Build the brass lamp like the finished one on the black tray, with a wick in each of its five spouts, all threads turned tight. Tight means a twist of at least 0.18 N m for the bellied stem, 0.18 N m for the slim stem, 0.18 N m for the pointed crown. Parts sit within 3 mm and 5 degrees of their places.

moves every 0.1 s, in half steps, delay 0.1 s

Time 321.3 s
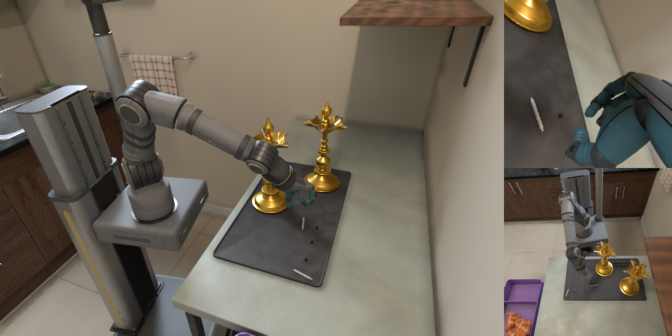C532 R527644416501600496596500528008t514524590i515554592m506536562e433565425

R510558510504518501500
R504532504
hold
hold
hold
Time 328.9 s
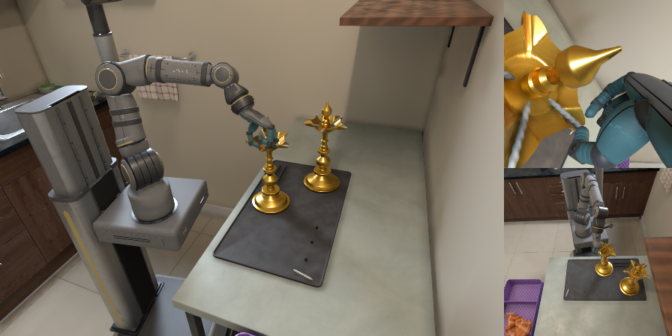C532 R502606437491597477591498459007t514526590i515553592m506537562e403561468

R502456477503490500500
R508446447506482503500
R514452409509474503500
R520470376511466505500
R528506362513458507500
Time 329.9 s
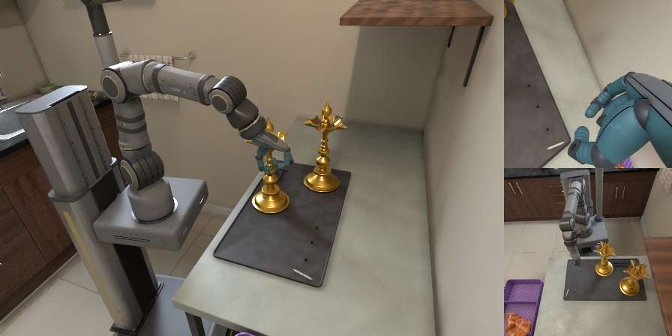C532 R510611402493599487599508508007t514526590i515553592m506537562e423559440

R536644421507418512500e595560369
R536644424506416511500
R533638430505422510500
R528626438503432511500
R522608453502446510500
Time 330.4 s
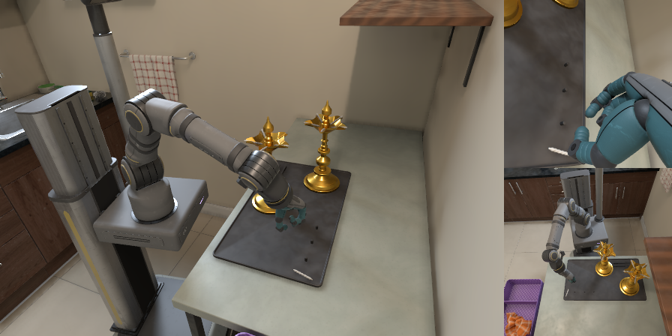C532 R517638387491599488581514557007t514526590i515553592m506537562e439571419

R516588466500460508500
R511560477499474504500
R505534489499486501500
hold
hold
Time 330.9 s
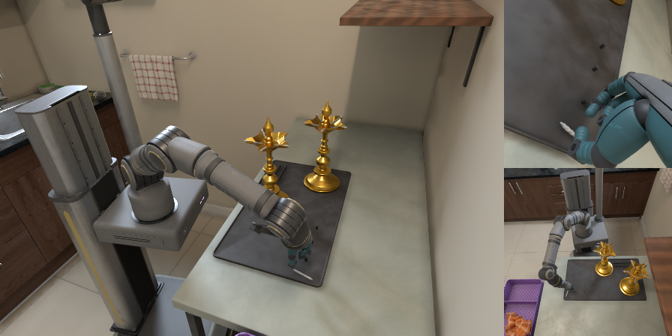C532 R520656380489598486560518578007t514526590i515553592m506537562e450587408

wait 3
R500498500
hold
hold
R501518501
R501538501
R502550504501502501500
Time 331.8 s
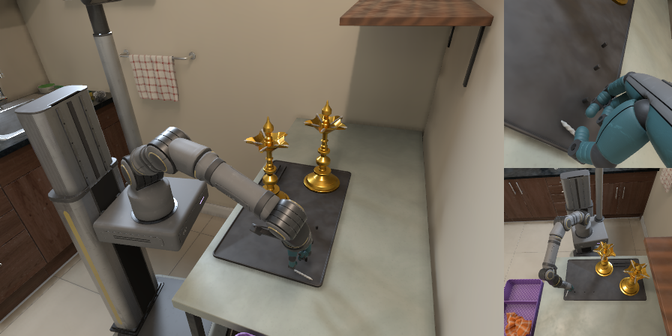C532 R520656380490598486560518578007t514526590i515553592m506537562e450587408

R500546503
R500532503
hold
hold
hold
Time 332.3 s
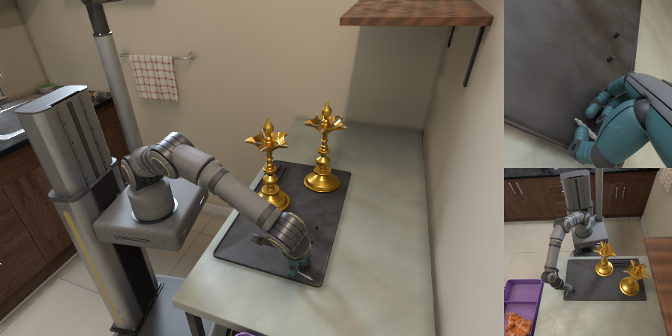C532 R520664380489598487560517578006t514526590i515553592m506537562e451590407

Rt500504500i500496500
Ri500495500
hold
R500500497t501503500i501495500
Ri501495500
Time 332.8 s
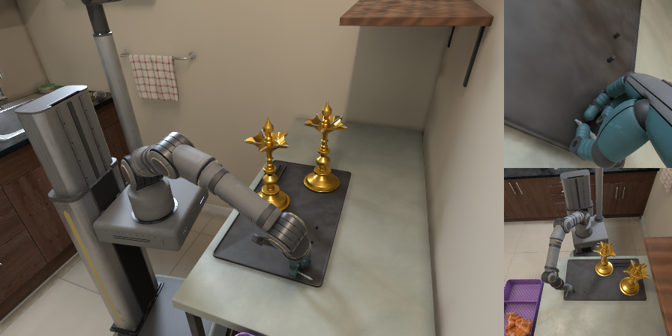C532 R520664380489598487560517578000t514530591i515548591m506537562e451590407

Rt500503500
Rt500503500i500496500
Rt500499500i500499500
R500502500t500501498i500498498
Rt501504497i501496497m500500497
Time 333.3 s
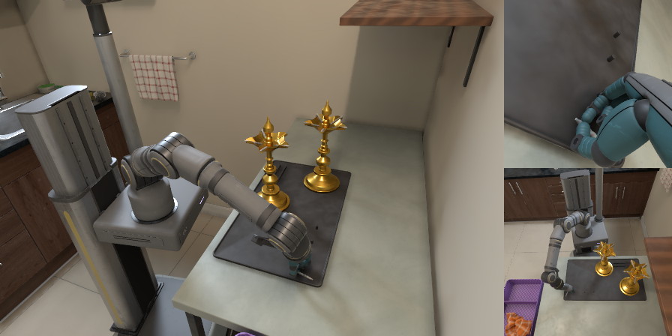C532 R520664380489598487560517578000t515531591i516545592m506537562e451590407

hold
hold
R500502500m500500497
hold
Rm500500497
hold
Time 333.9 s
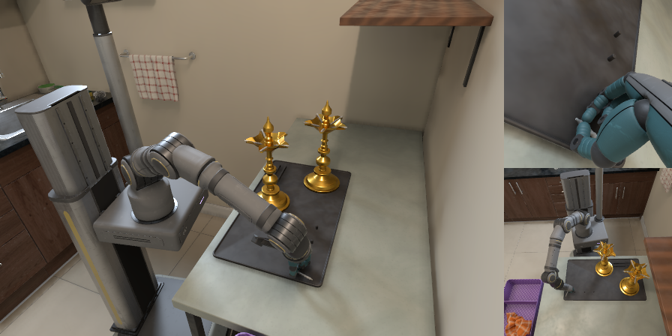C532 R520664380489598486560517578000t515531590i516545591m506537557e451590406

Rm500500497
hold
hold
Rm500501498
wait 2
R500486500500502500500
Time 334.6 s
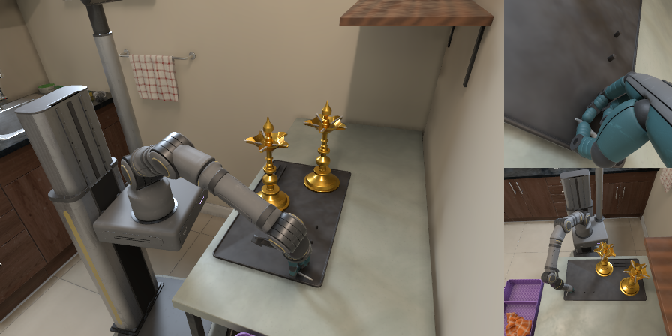C532 R520664380489598486560517578000t515531590i516545591m506538553e451590407

R503472503500506500500
R513448509503520500500
R526428522507540501500
R539406537509562503500
R551392551510580501500
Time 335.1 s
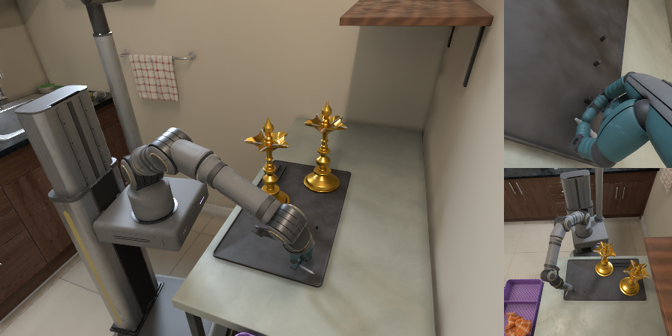C532 R523656382487599490571516569000t515531590i516545591m506538553e450585410

R554382562511590500500
R553376569513596498500
R546372576514600497500
R541370582514600494500
R536370591514598491500
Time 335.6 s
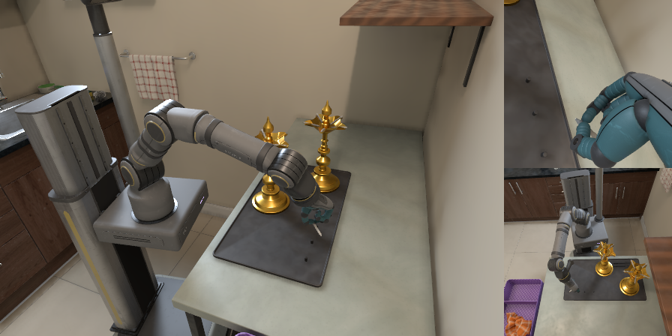C532 R533631396486599508598513512000t515531590i516545591m506538553e445571426

R529370598515594490500
R518376610514588488500
R505384620512582487500
R489402632511572485500
R471422642508566486500
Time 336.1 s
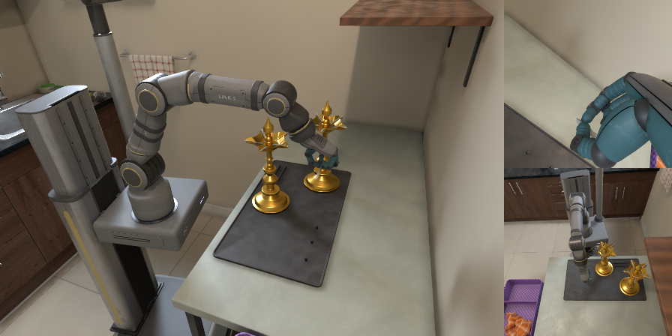C532 R538607417501598520589508455000t515531590i516545591m506538553e438563440

R450454647508556486500
R433482645507550487500
R427506631505544489500
R430522613504538490500
R442528585503532491500
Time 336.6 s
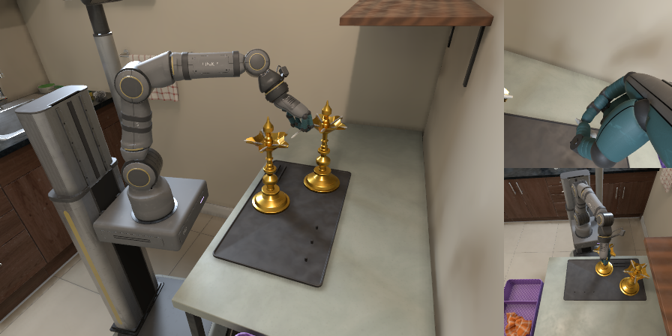C532 R527598449521596520562503422000t515531590i516545591m506538553e420558449

R455528560501528493500
R473520535
hold
hold
hold
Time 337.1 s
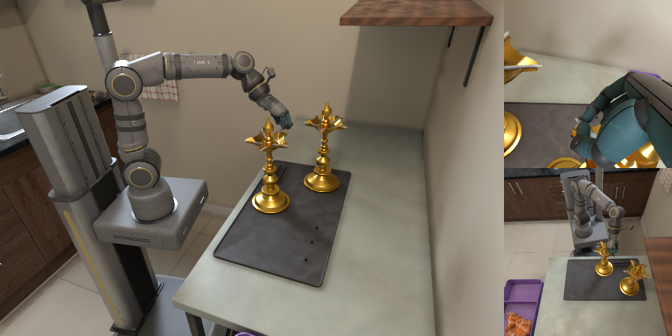C532 R520603460528595517550501413000t515531590i516545591m506538553e416558450

hold
hold
hold
R501500496
R501502496
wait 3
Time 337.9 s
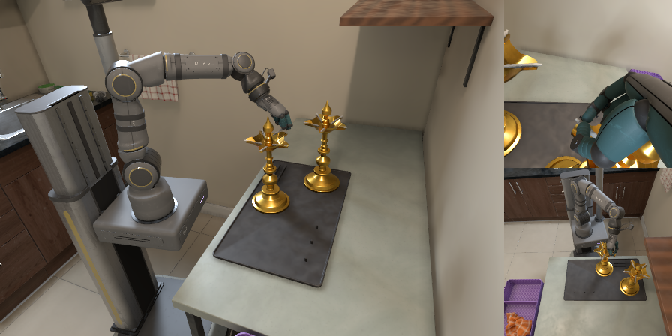C532 R520603459528595517550501413000t515531590i516545591m506538553e416558450

R501512499501502499500
R501520496504500498500
R501520496
hold
R501504499500500500500
hold
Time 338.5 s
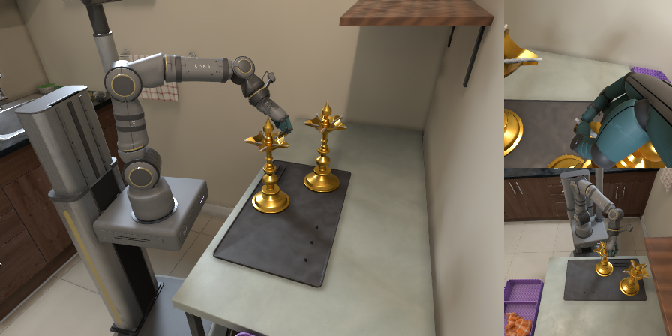C532 R520606459528594519550502413000t515531590i516545591m506538553e416558450

hold
hold
Rt500502499i500498499
Rt501500500i500499500
Rt500499500i500501500
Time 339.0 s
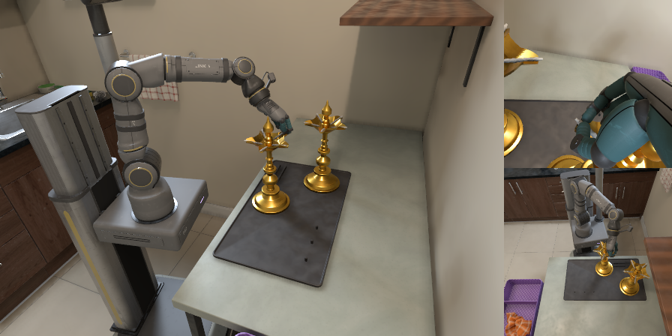C532 R520606459528594518550502413000t515531590i516545591m506538553e416558450

Rt500498500i500502500
Rt500497500i500503500
Rt499492501i499509500m500499504
Rt499491501i498511500m500500505
Rt499493501
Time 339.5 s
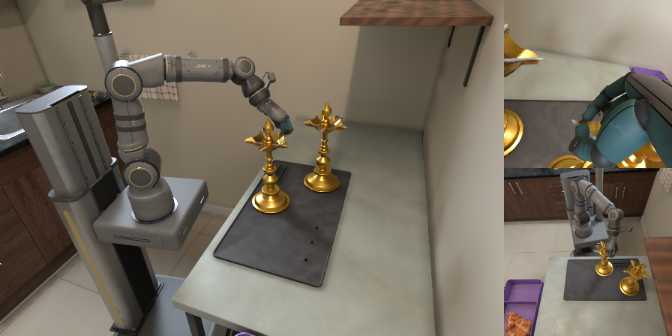C532 R520606459528594518550502413005t515526591i515550591m506537555e416558450

Rt500497499m499500505
Rt500499499i500502500m499499504
Rm500499504
R500498497
R500488497
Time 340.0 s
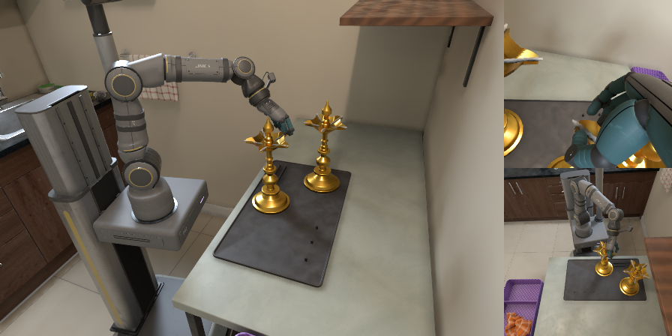C532 R520606459528594518550502413013t514521590i514557591m505536561e416558450

R500472497
R494450500497502506500
R484430502492506512500
R463412507488510519500
R437400506485514525500
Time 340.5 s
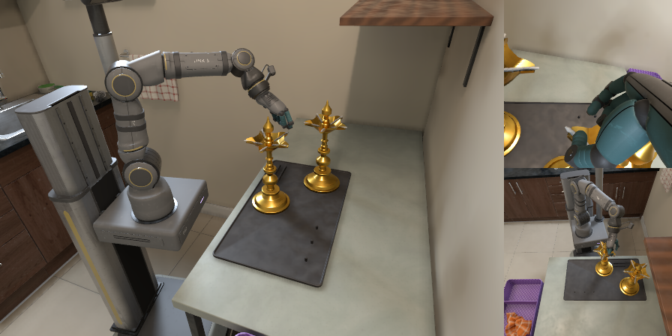C532 R518597459525596516548502412013t514521590i514557591m506536562e417558450

R410398506484516529500
R390404507485520530500
R383426503487520529500
R384452501490520526500
R401484498492516520500
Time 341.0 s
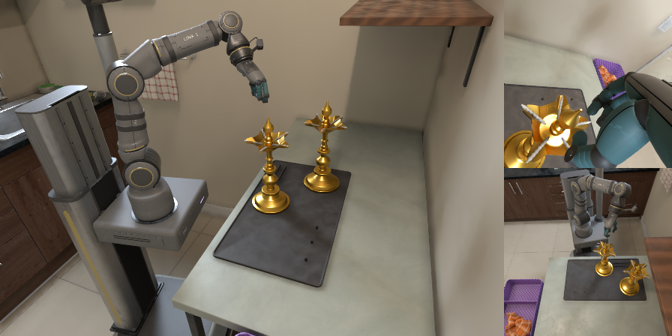C532 R498578460508600504537501407013t514521590i514557591m506536562e414558450

R426510497493512513500
R453522497
R477518498499504504500
hold
hold
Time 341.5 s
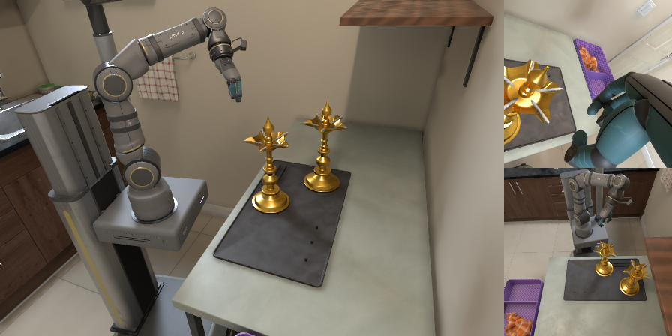C532 R485580460501600500531500405013t514521590i514557591m506536562e408558449

hold
hold
Rt503502501i499503502m500500501
Rt521512502i499515507m499499513
Rt537528496i501537506m498524538
Rt539543485i505552494m497568538
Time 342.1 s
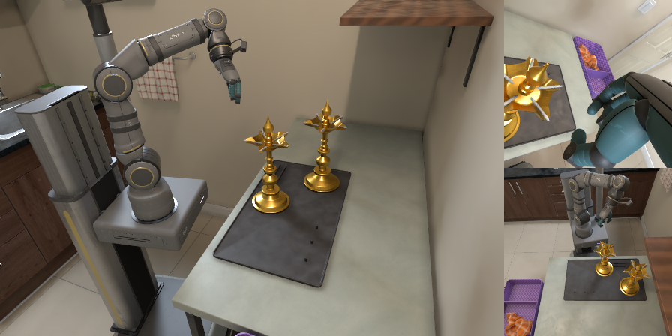C532 R485580460500600500530500405012t525526593i513566596m505535569e408558449

Rt521550474i507543488m499586514
Rt498545472i508528484m500569491
Rt491528481
Rt493512492i502502498m501509493
Rt497496504i495482515m500483510
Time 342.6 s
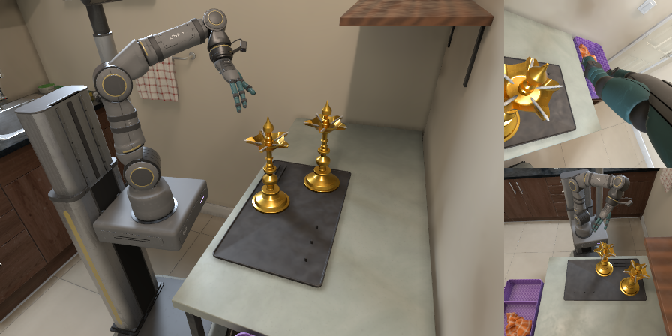C532 R485580460500600500530500405024t553583564i521618584m503622592e408558449

Rt494482511i492454524m500442512
Rt485470511i493432519m501419485
Rt474462502i497441508m502433463
Rt475468495i500465499m502467460
Rt482478494
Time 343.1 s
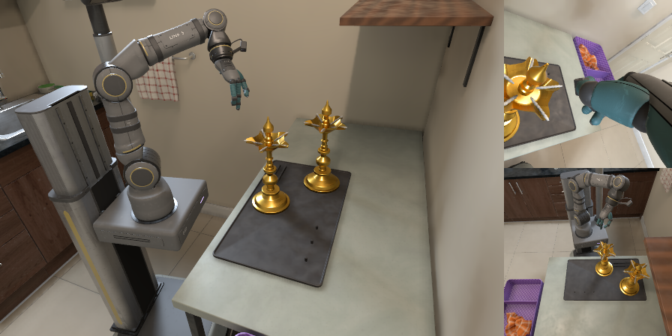C532 R485580460500600500530500405000t532554573i514552607m505540576e408558449

Rt491489497i500495499
Rt497497499m500500497
R506496497500492500500t498497499i500496499m500500499
R517488497500480500500
R537478496500462500500
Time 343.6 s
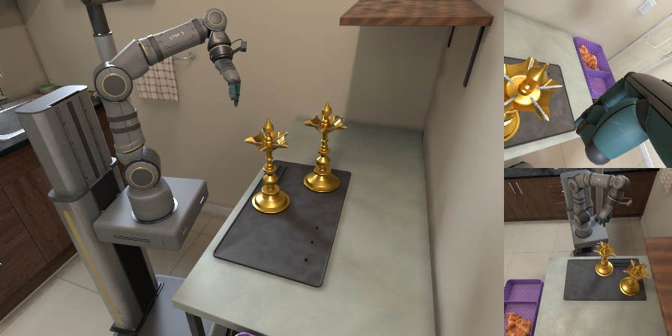C532 R485580460500600500531500405000t519539569i514543606m505537563e408558449

R561470494500444500500
R583470487500426500500i500499500
R598476477500412500500
R599486467501402499500
R594500461500398497500
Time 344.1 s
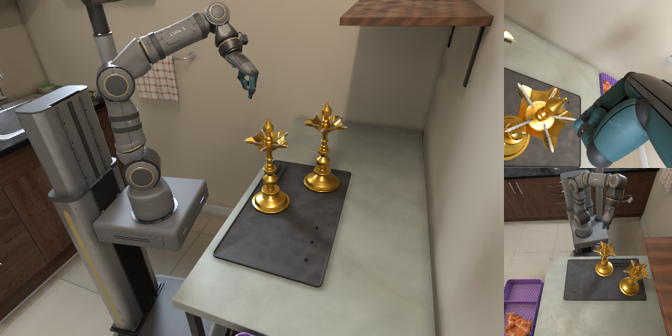C532 R499575458499600500571501430000t518537568i514540605m505537563e412557449

R581514458500396497500
R568524457500396497500
R554536457500396497500
R538546459501396499500
R523556464501396499500
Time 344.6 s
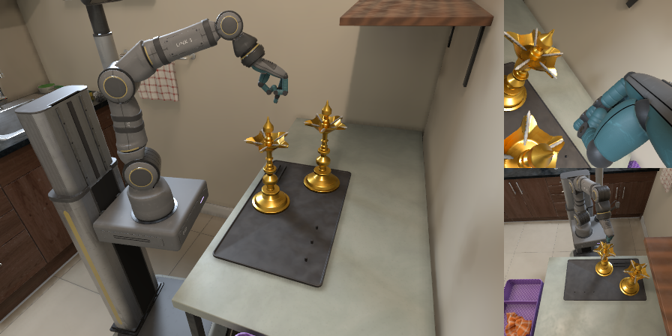C532 R514579450499600500600501498000t518537568i514540605m505537563e415558447

R512566467501396499500
R505572474500402497500
R499578480500412497500
R498576487501428499500
R497570492501444499500
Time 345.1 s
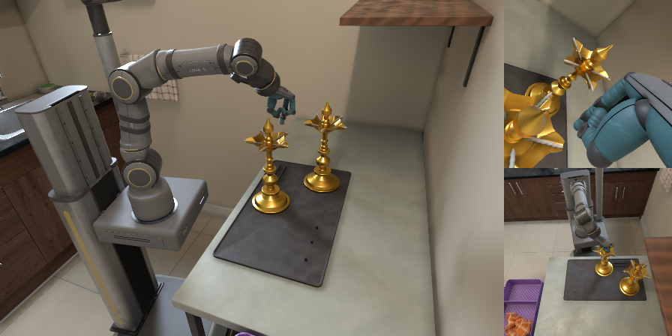C532 R516593445500600500578500563000t518537568i514540605m505537563e424559446

R498554496501464499500
R499532499500480500500
hold
hold
hold
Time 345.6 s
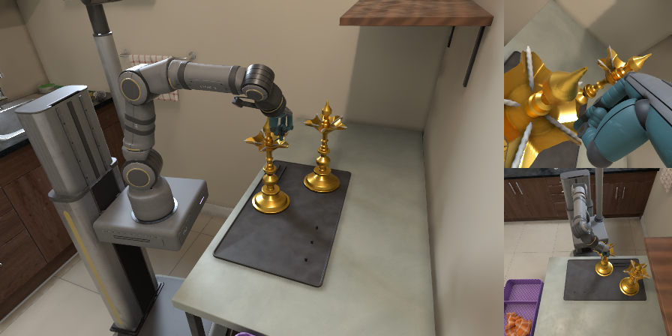C532 R516602444500600500563500578000t518537568i514540605m505537563e428559446

hold
R500502497
R500506497
R501510496
R500510497
R500510497
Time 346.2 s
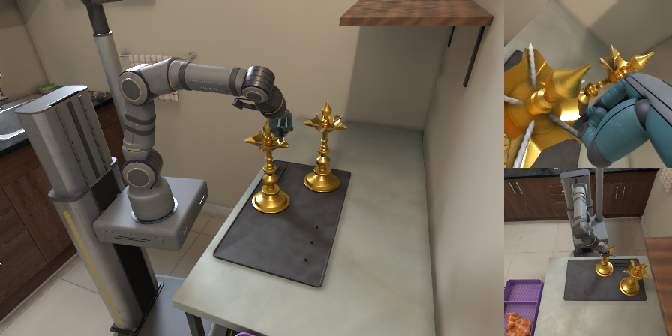C532 R516603444500600500563500578000t518537568i514540605m505537563e428559446

hold
R501504499
R501504499
hold
R500504500
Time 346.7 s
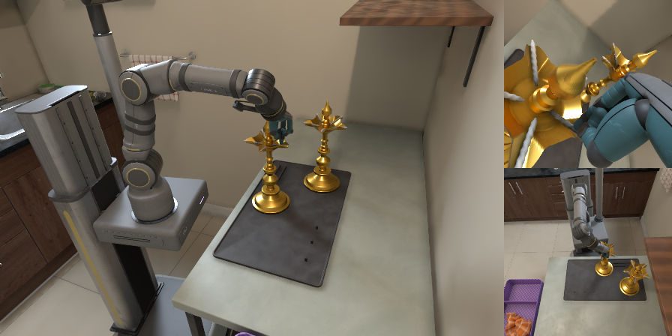C532 R516604444500600500563500578000t518537568i514540605m505537563e428559446

R500504500
hold
R501500499
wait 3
Ri500501500
hold
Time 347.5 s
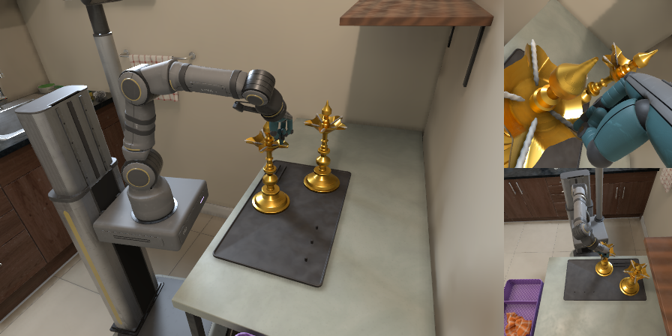C532 R516605444500600500563500578000t518537568i515540604m505537563e428559446

hold
Ri499503501
Ri499504501
hold
R504500496
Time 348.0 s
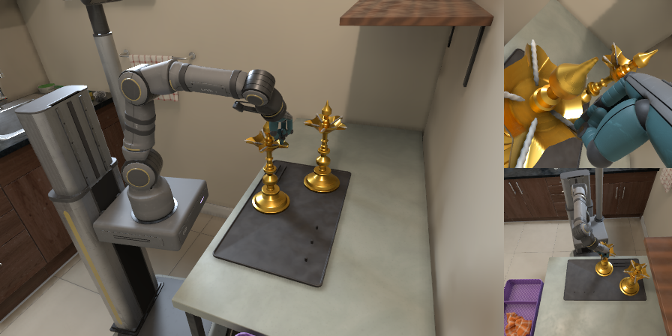C532 R516605444500600500563500578000t518537568i514542605m505537563e428559446

R507500496i500498500
R508498494
R508498494i501497499
R508498494i500498499
hold
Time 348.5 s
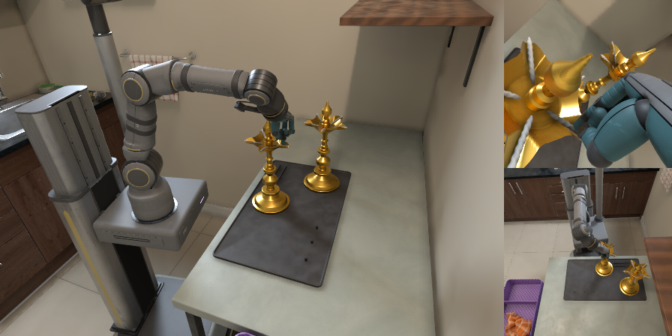C532 R517604443500600500563500578000t518537568i515539604m505537563e429560446

Ri500499500
R501496499i500500501
R501494499
R501486499i500501500
R500480497
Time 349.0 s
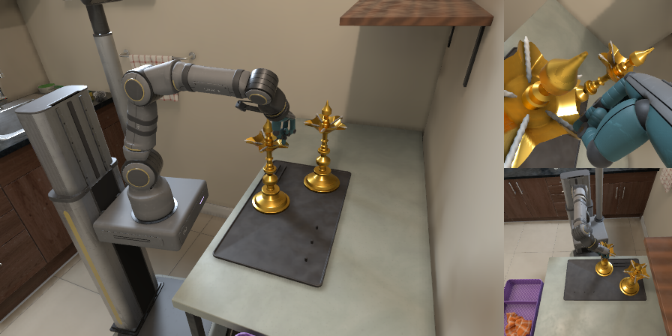C532 R518604443500600500563500578000t518537568i515538604m505537563e430560445

R500482497
Ri500501501
hold
hold
R499482499i499502501
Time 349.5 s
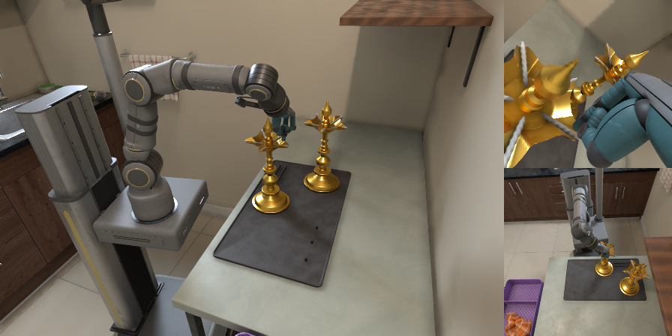C532 R518601443500600500563500578000t518537568i515539604m505537563e430560445

R498464496
R498440490499498499500
R497424483499496499500
R496406475500494500500
R495398465500494500500
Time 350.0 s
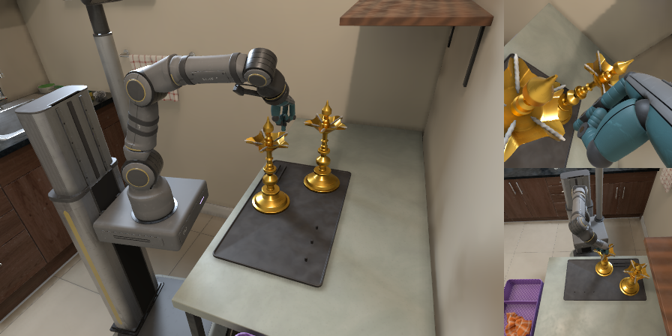C532 R517591441501600499562500579000t518537568i515540604m505537563e431560445

R488414448
R479442437500496500500
R477482440
R481508453
R489516473
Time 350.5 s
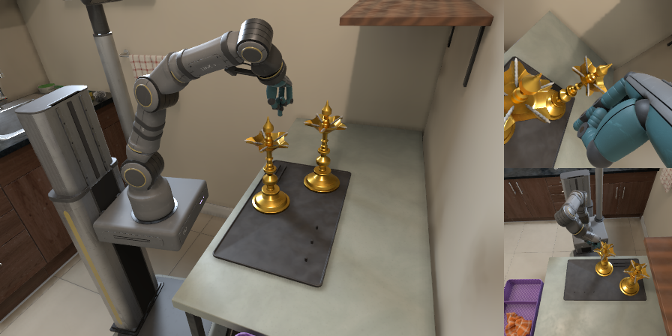C532 R514579430501600500559500581000t518537568i515540604m505537563e438563441

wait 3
R501500499
hold
Rt500501501i500503501
Rt499499515i499515504m500500510
Rt497484532i501532503m499510527
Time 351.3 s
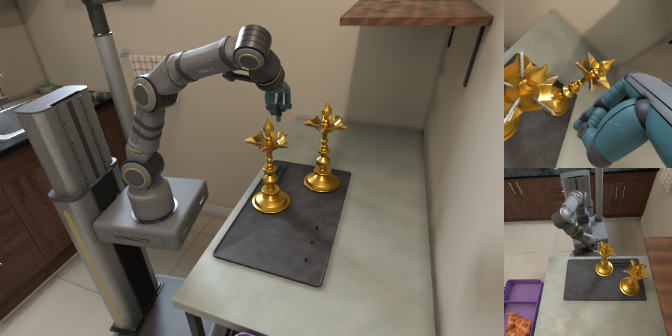C532 R513580428500600500559500581000t518537571i514543605m505537564e437563440

Rt496464535i503538501m499535540
Rt496455522i504533498m500546533
Rt498467507i505521497m501543516
Rt499482499i504516496m501524502
Rt499492498m501512499
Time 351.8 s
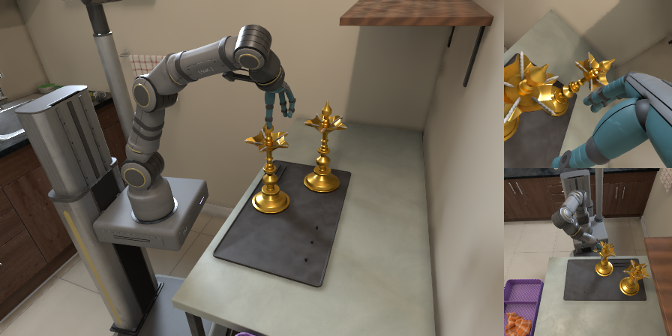C532 R513580428500600500559500581076t513494604i519581607m505584605e437563440

hold
hold
Rt500499500
hold
hold
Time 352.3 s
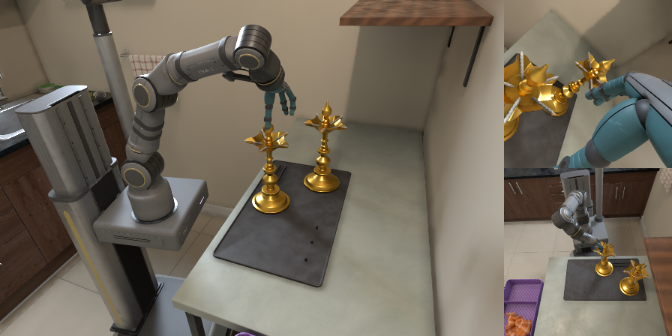C532 R513580428500600500559500581081t512490603i520586605m505589605e437563440

hold
hold
hold
hold
